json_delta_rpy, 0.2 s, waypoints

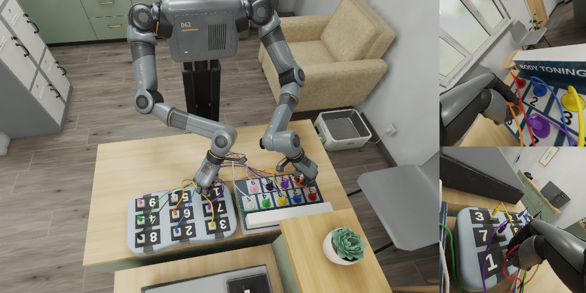R 614 -69 99, 3 -2 -100, 67 -74 4, 0, tips 18 42 121, 25 60 125, 6 55 123, -14 43 56. L 638 297 93, 2 1 -100, -52 -85 -2, 1, tips 16 -39 122, 24 -56 125, 6 -58 124, -14 -43 57. Base. Camera 967 -108 945, -53 12 -84, 18 98 3

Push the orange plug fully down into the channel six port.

{"right": {"position": {"x": -0.5, "y": 1.5, "z": -16.1}, "rotation": {"roll": 0.4, "pitch": 1.8, "yaw": 0.1}, "thumb": {"thumb_x": 3.0, "thumb_y": 25.0, "thumb_z": -12.0}, "index": {"index_x": -2.0, "index_y": -19.0, "index_z": -7.0}, "middle": {"middle_x": 0.0, "middle_y": -13.0, "middle_z": -7.0}, "ring": {"ring_x": 0.2, "ring_y": -0.5, "ring_z": 0.3}}, "left": {"position": {"x": 0.5, "y": -0.8, "z": -13.1}, "rotation": {"roll": -0.7, "pitch": 1.3, "yaw": -0.1}, "grip": 0.00, "thumb": {"thumb_x": 5.0, "thumb_y": -28.0, "thumb_z": -14.0}, "index": {"index_x": -1.0, "index_y": 16.0, "index_z": -8.0}, "middle": {"middle_x": 0.0, "middle_y": 15.0, "middle_z": -8.0}, "ring": {"ring_x": 0.1, "ring_y": 0.1, "ring_z": 0.1}}}
